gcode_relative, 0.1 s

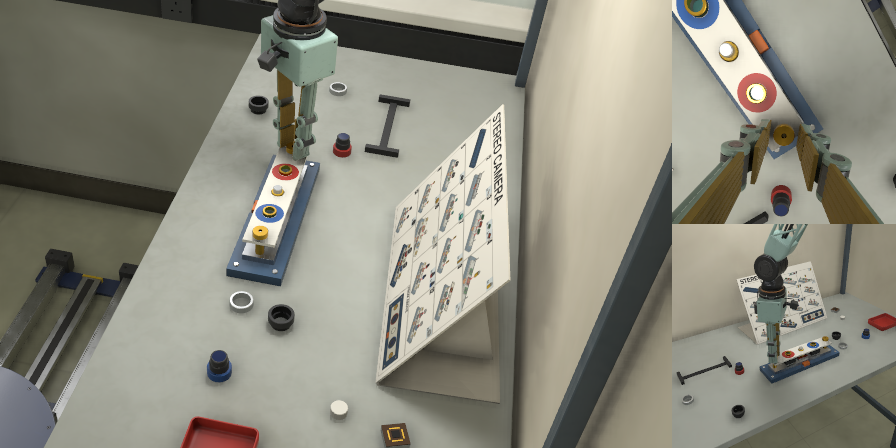R 640 435 894, 0 0 -100, -75 66 0, 36. Base. Camera 889 -829 1851, -9 74 -67, 98 19 8

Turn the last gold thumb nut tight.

G91 G1 X0.0 Y0.0 Z0.0 A0.0 B0.0 C4.2 S36.4
